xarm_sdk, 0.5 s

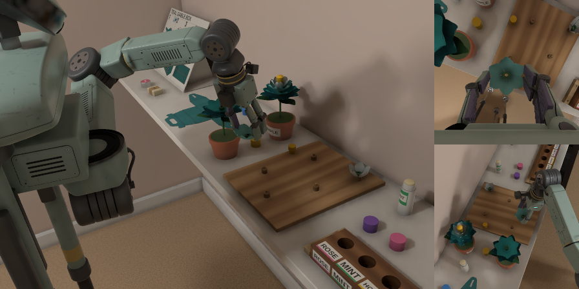R 584 167 169, 24 15 -96, 56 -83 1, 65. Camera 316 -689 633, 19 85 -49, 96 -26 -9
arm.set_servo_cartesian([583.9, 166.8, 169.1, 179.4, -16.5, 34.3])
arm.set_gripper_position(458)

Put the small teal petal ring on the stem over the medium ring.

arm.set_servo_cartesian([569.2, 286.0, 224.7, 179.8, -17.0, 41.8])
arm.set_gripper_position(443)
